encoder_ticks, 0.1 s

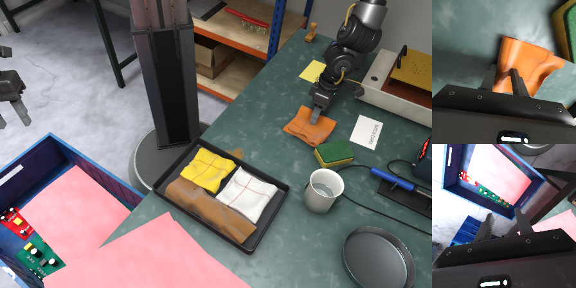R joints 64 64 -107 122 -55 -35 -38, 334 -383 209, 11 0 -99, 4 100 0, 45. L joints 35 56 -101 83 -21 -17 -32, 309 437 15, 9 -9 -99, 68 -72 13, 32. Torso joints 945. Base. Camera 898 -17 741, -60 13 -79, 21 98 0
2781,2776,827,3438,1422,1652,1612,45,2445,2690,902,2991,1809,1856,1688,32,945,0,0,2048

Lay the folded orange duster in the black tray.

2782,2775,827,3437,1420,1652,1613,45,2436,2694,904,2987,1836,1871,1676,28,945,0,0,2048
